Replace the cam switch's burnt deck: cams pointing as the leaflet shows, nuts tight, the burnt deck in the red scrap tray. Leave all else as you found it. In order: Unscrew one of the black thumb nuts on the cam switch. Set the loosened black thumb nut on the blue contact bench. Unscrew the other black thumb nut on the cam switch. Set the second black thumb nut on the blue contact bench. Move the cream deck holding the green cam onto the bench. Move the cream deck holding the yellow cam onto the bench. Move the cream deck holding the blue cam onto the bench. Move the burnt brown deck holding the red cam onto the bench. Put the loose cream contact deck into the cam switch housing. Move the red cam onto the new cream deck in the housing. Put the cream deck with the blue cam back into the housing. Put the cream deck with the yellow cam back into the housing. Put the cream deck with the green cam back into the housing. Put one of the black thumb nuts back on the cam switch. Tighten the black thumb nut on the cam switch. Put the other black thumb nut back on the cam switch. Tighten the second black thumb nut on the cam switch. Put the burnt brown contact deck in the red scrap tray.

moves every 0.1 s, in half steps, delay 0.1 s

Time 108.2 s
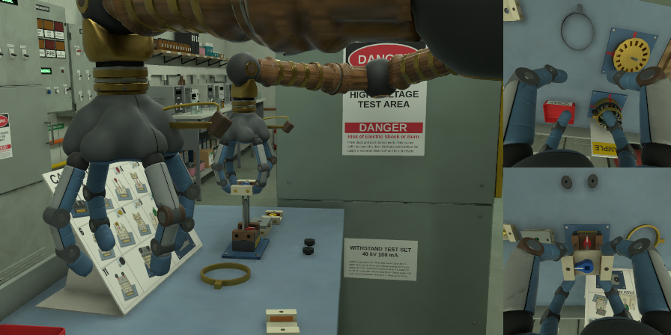C510 R496567574500600500417500445075t500453678i547499678m498548678r451501678e590504618 L464551399500600500568500427099t500559679i560500679m500441679r441500679e538490325

R534454535e527474523
R558476562e556490536
R573500576e580510541
R578514581e586518538
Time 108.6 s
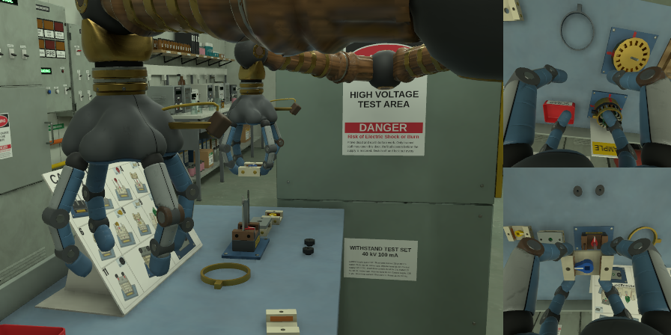C510 R503558581500600500417500445075t500453678i547499678m498548678r451501678e598499624 L464551398500600500568500427099t500559679i560500679m500441679r441500679e538490325

R577526578e583518531
R572538573m504487496r514495496e579522525
R566554568e572528517
R559570560e567536510
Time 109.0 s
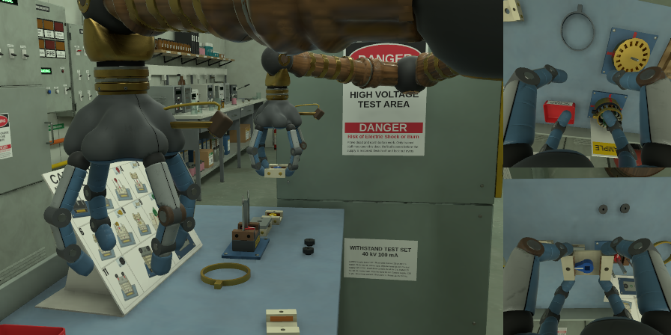C510 R519563598499600500417499445075t500453678i547499678m498548678r451501678e618504632 L464551399500600500568500427099t500559679i560500679m500441679r441500679e538490325

R549582550e555544502
R539592538e540546496
R527600525e527546491
R517604515i488505497m505487496r514494496e514548487
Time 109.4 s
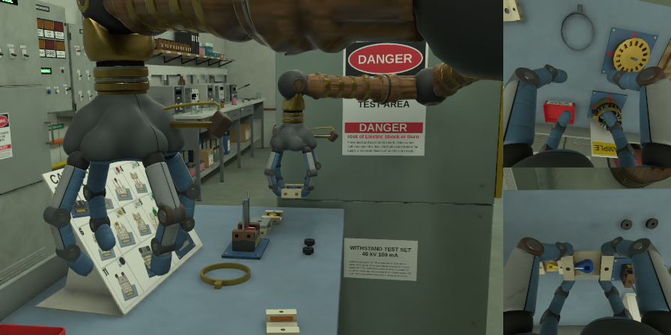C510 R529581609500600500417500445075t500453678i547499678m498548678r451501678e631513633 L464551399500600500568500427099t500559679i560500679m500441679r441500679e538490325

R510590507
R505570503
R503548499
R503532499
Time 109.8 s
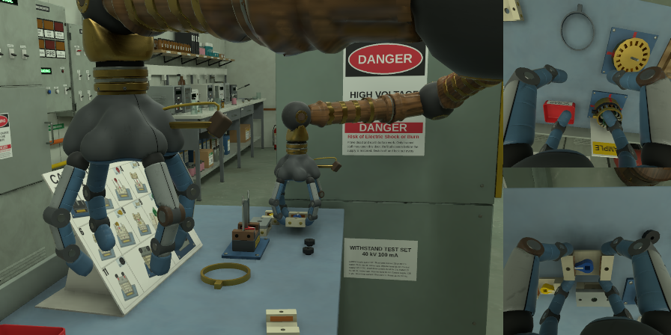C510 R531601611500600500417500445075t500453678i547500678m499548678r451500678e634522630 L464551399500600500568500427099t500559679i560500679m500441679r441500679e538490325

R503518499
hold
R502500501
Rm506487496r514493496
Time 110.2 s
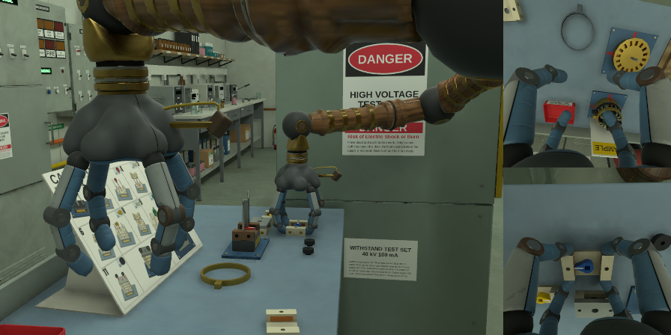C510 R532606611500600500417500445075t500453678i547500678m499548678r451500678e634525629 L464551399500600500568500427099t500559679i560500679m500441679r441500679e538490325

hold
Rt500505498i494503498m503493498r507496498
Rt500501500i499500500m499500500r500501500
Rt500499500i501500500m500501500r499500500
R502500501500502500500t500499500i501500500m500502500r499500500
R502494501t500498500i502501500m501502500r498499500
R503482499t500497500i503501500m501503500r497499500
R503458499t500490500i510501500m501509500r491499500
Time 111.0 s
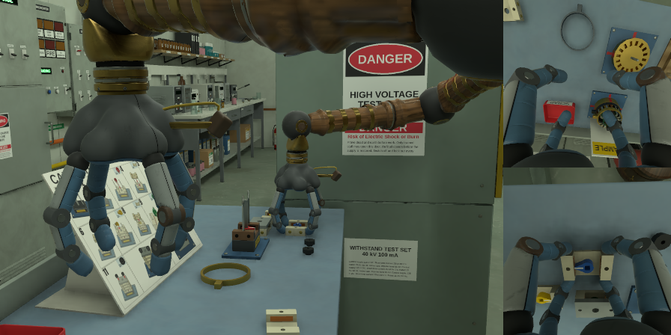C510 R531606611500600500416500445080t500450679i549499679m498550678r449501678e634525629 L464551399500600500568500427099t500559679i560500679m500441679r441500679e538490325

R503430499500498500500m501509500r491499500e495462513
R499408497m501506500r494499500e491448518
R496396495r498500500
R490394488
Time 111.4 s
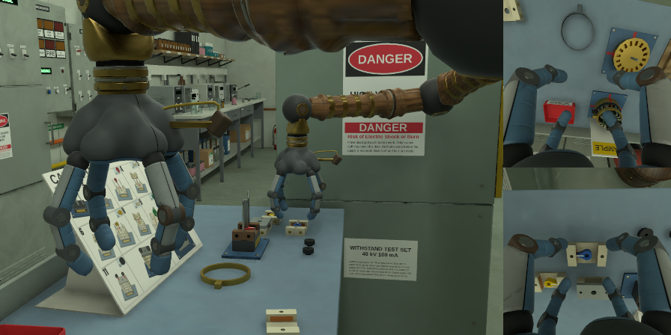C510 R531592611500600501417500445098t500441679i559500679m499559679r440500679e634517631 L464551399500600500568500427099t500559679i560500679m500441679r441500679e538490325

R483394480m500501500
R473400470e455452504
R461410458e440452498
R450426445e424456490
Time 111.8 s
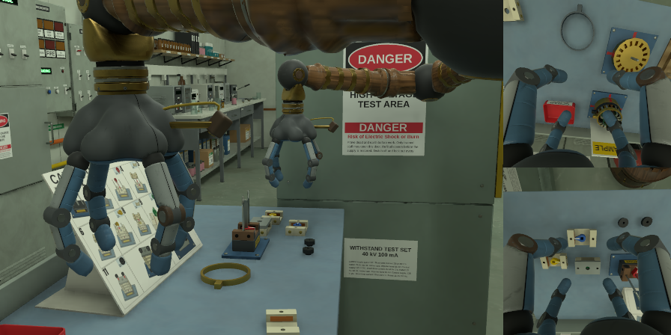C510 R527569607500600501417500445099t500441679i559500679m500559679r440500679e628507633 L464551399500600500568500427099t500559679i560500679m500441679r441500679e538490325

R438450432
R430472426
R428488422
R428498420e409496458
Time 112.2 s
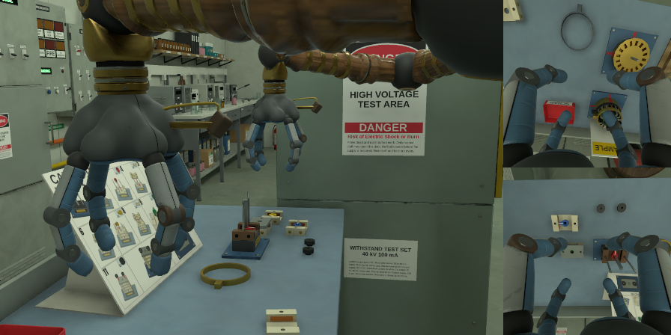C510 R514558593501600500417501445100t500441679i559500679m500560679r440500679e610500630 L464551399500600500568500427099t500559679i560500679m500441679r441500679e538490325

R428502420e411492454
R441516436e429500459
R465542459
R484560483
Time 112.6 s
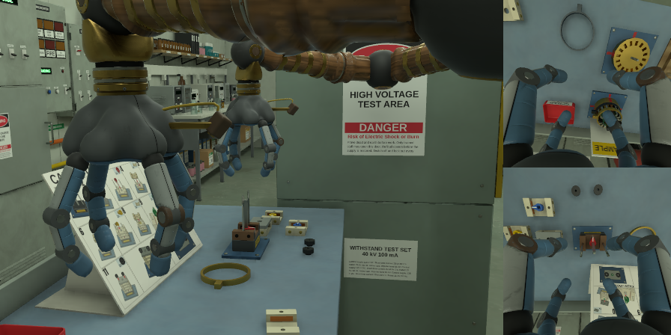C510 R498559576501600500417501445100t500441679i559500679m500560679r440500679e592499620 L464552399500600500568500427099t500559679i560500679m500441679r441500679e538490325

R497566496
R504566502
R504566500e505532494
R504564502
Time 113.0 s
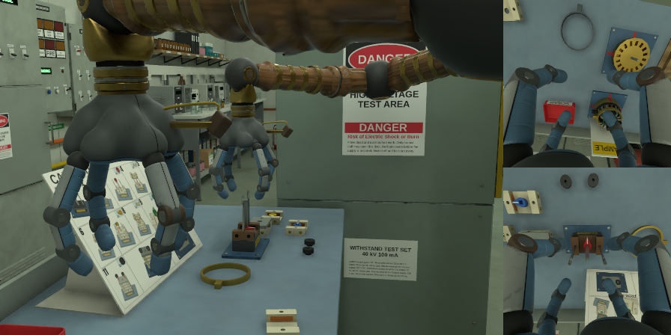C510 R496573574501600500417501445100t500441679i559500679m500560679r440500679e590507617 L464551399500600500568500427099t500559679i560500679m500441679r441500679e538490325

R504564502
R504562502
R503560499
R502550501e500522491
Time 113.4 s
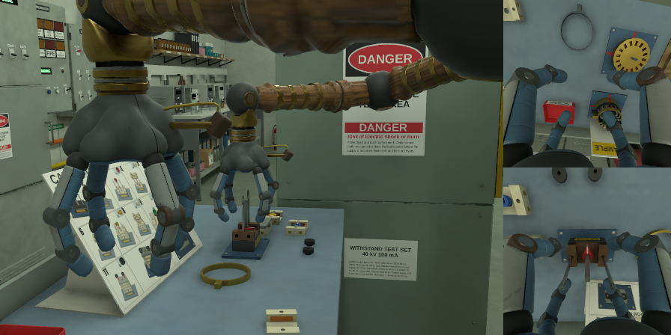C510 R496588574501600500417501445100t500441679i559500679m500560679r440500679e591514616 L464551399500600500568500427099t500559679i560500679m500441679r441500679e538490325

R504538500e499514493
R504520502
hold
hold
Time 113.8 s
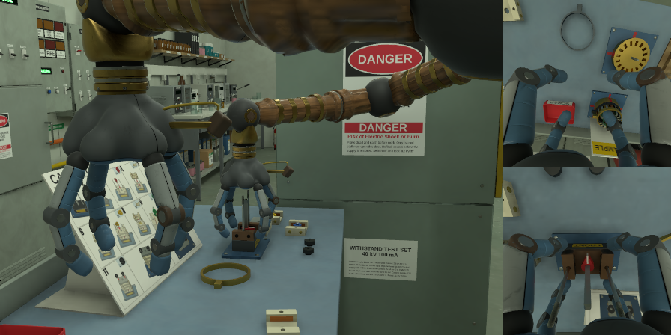C510 R496596574500600500417501445100t500441679i559500679m500560679r440500679e592518614 L464551399500600500568500427099t500559679i560500679m500441679r441500679e538490325

hold
Rt500505500i495500500m500495500r505500500
Rt500511500i489500500m500489500r511500500
Rt500512500i488500500m500489500r511500500
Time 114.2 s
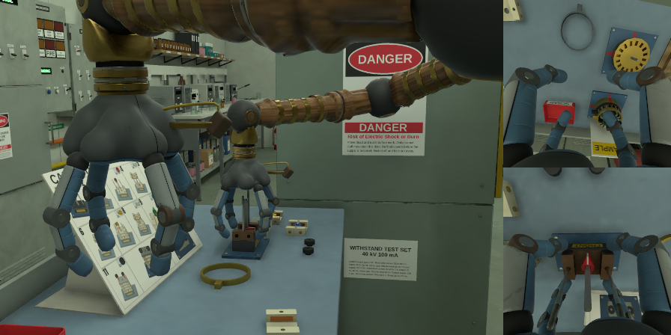C510 R496596574500600500417500445094t500443679i557500679m500557679r442500679e592518614 L464551399500600500568500427099t500559679i560500679m500441679r441500679e538490325

Rt500512500i488500500m500489500r512500500
Rt500501500i498500500m500499500r502500500
Rt500503498i494501498m501493498r507499498
Rt500507497i489501496m501488496r512498496
Rt500509496i487501495m501486495r514499495
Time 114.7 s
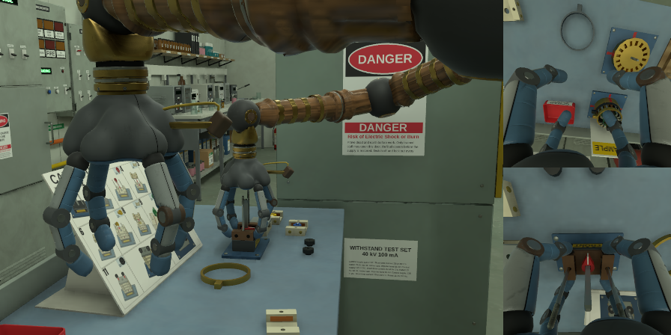C510 R496596574500600500417500445079t500451679i549499679m499550679r450501679e592518614 L464551399500600500568500427099t500559679i560500679m500441679r441500679e538490325

R502492501t500508497
R502480501m501489496r512498496
R503466499i489503497m501489497
R503452499
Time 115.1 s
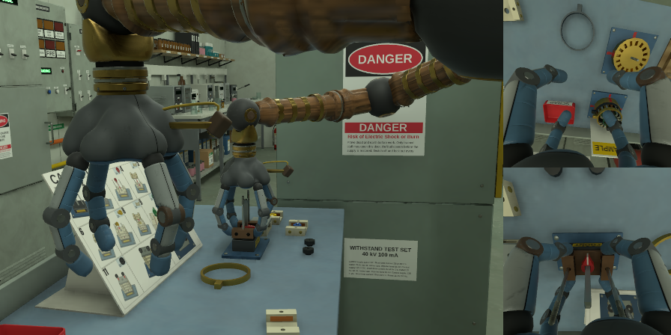C510 R496595574500600500417501445076t500453678i547498678m499548678r452501678e592517615 L464551399500600500568500427099t500559679i560500679m500441679r441500679e538490325

R504444502m502489497r512497497
R504444502e492468507
R502446501
R501446503
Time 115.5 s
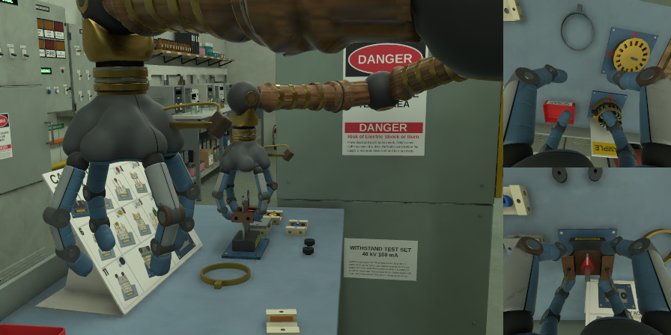C510 R496584574500600500417500445076t500452678i547499678m498548678r452501678e591512617 L464551399500600500568500427099t500559679i560500679m500441679r441500679e538490325

R502446501
R504446502i489503497m503489497r512496496
R502446501
R503446499e490470502
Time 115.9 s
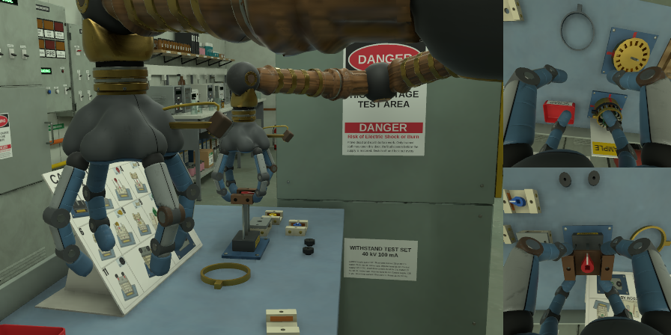C510 R496572574500600500417500445076t500452678i547499678m499548678r452501678e591507618 L464551399500600500568500427099t500559679i560500679m500441679r441500679e538490325

R506444496e492468503
R514444487i489504497m504490497r511495497e495474502
R530456468e499486502
R551476441e502502501
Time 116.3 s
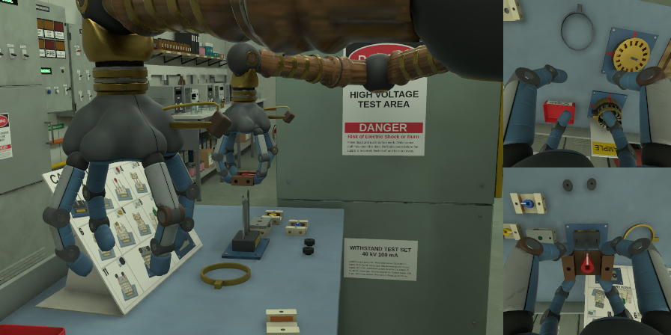C510 R497561573500600500417500445076t500452678i547499678m499548678r452501678e590500619 L464551399500600500568500427099t500559679i560500679m500441679r441500679e538490325

R564498420e503514499
R568514416e502522496
R566528419r512494496e501530494
R564542423e497540487
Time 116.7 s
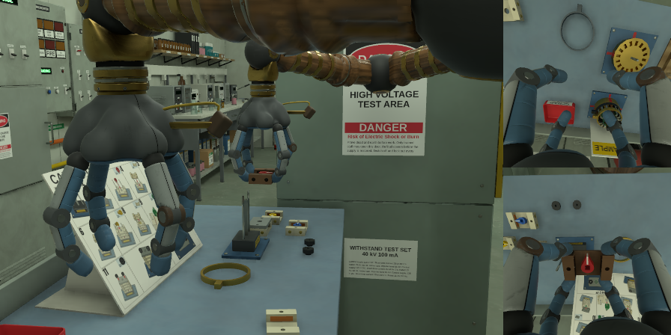C510 R509559557500600501417500445076t500452678i547499678m499548678r452501678e591502619 L464551399500600500568500427099t500559679i560500679m500441679r441500679e538490325

R559558429e498544486
R550570438e499548484
R542584450e504554484
R534594461e508558484
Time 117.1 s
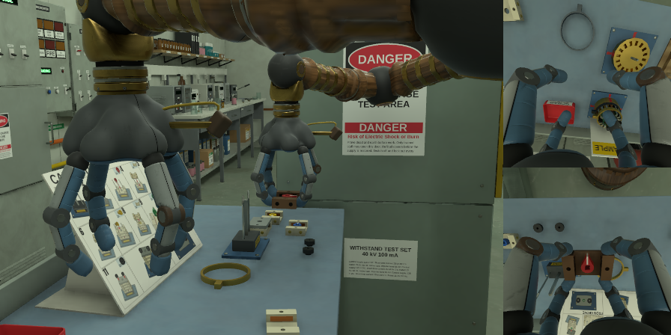C510 R521572541500600501417500445076t500452678i547499678m499548678r452501678e592511617 L464551399500600500568500427099t500559679i560500679m500441679r441500679e538490325

R524598476i489505496m505490497r511493496e513556484
R514600487e514552485
R510590494e514544487
R505570498e510534489
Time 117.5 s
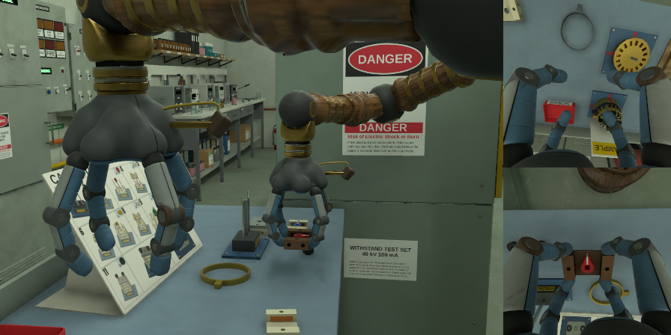C510 R526593535501600500417501445076t500452678i547499678m499548678r452500678e594523613 L464551399500600500568500427099t500559679i560500679m500441679r441500679e538490325

R503546499e506524492
R502530501e505514496
R504516502
R504506502
